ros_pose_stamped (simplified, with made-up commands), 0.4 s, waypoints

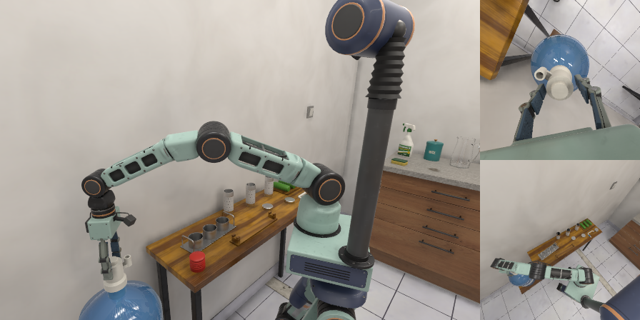R 628 275 113, 0 0 -100, -44 90 0, 72. Base. Camera 23 800 684, 31 -90 -30, -94 -33 1
pose: {position: {x: 0.6282, y: 0.2751, z: 0.1131}, orientation: {x: -0.228, y: 0.974, z: 0.000, w: 0.000}}
gripper: {position: 0.0715}
base: {forward: 0.0000, left: 0.0000, turn_left: 0.000}

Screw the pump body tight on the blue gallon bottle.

pose: {position: {x: 0.6269, y: 0.2757, z: 0.1469}, orientation: {x: -0.473, y: 0.881, z: 0.003, w: -0.002}}
base: {forward: -0.0001, left: 0.0000, turn_left: 0.000}
